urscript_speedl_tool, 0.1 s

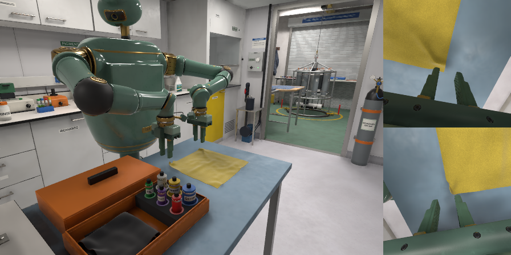R -100 339 770, -2 100 0, 79 1 -61, 29. L 35 340 940, 0 100 0, -79 0 62, 30. Base. Camera 391, 0 29 96, 100 0 0

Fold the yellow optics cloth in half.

speedl(in_tool([0.067, 0.041, 0.068, 0.00, 0.00, 0.04]), a=5) # right
rq_move(187) # right
speedl(in_tool([-0.012, -0.039, 0.063, 0.00, 0.00, -0.07]), a=5) # left
rq_move(186) # left
set_base([0.000, 0.000, 0.00])
